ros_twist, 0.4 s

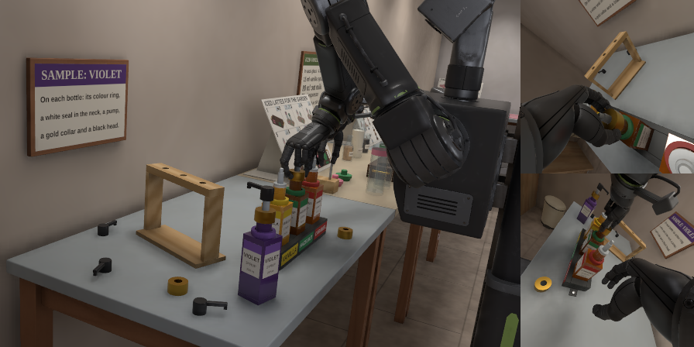R 363 -198 971, 0 0 -100, 41 91 0, 37, tips 13 15 104, 20 64 105, 5 64 105, -9 34 56, -18 33 50. L 363 3 975, 0 0 -100, -53 -85 0, 31, tips 13 -18 104, 20 -61 105, 5 -61 105, -9 -34 53, -18 -33 48. Base. Camera -52 1079 1249, 41 -88 -24, -89 -44 9

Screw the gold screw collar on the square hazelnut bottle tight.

right_twist: {linear: {x: 0.000, y: 0.001, z: 0.000}, angular: {x: 0.00, y: 0.00, z: 0.00}}
right_gripper: {position: 0.037}
right_thumb: {thumb_x: 0.000, thumb_y: 0.000, thumb_z: 0.000}
right_index: {index_x: 0.000, index_y: 0.000, index_z: 0.000}
right_middle: {middle_x: 0.000, middle_y: 0.000, middle_z: 0.000}
right_ring: {ring_x: 0.000, ring_y: 0.000, ring_z: 0.000}
right_little: {little_x: 0.000, little_y: 0.000, little_z: 0.000}
left_twist: {linear: {x: -0.001, y: -0.001, z: -0.001}, angular: {x: -0.01, y: 0.01, z: -2.07}}
left_gripper: {position: 0.016}
left_thumb: {thumb_x: 0.000, thumb_y: -0.005, thumb_z: -0.003}
left_index: {index_x: 0.002, index_y: 0.003, index_z: 0.000}
left_middle: {middle_x: 0.000, middle_y: 0.005, middle_z: -0.001}
left_ring: {ring_x: 0.000, ring_y: 0.000, ring_z: -0.003}
left_little: {little_x: 0.001, little_y: 0.000, little_z: -0.006}
cmd_vel: {linear: {x: 0.000, y: 0.000}, angular: {z: 0.000}}
